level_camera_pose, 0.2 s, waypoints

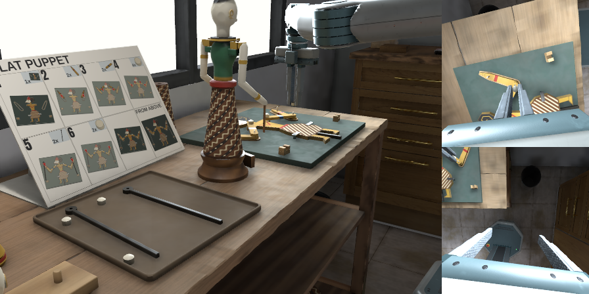R 654 79 1447, 0 100 0, 65 0 76, 128. L 233 288 1366, 0 100 0, 80 1 -60, 15. Base. Camera 365, 0 31 95, 100 0 0
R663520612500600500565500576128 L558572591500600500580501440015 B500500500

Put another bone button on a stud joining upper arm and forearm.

R664520612 L558576591499600501579501439000 B500499500
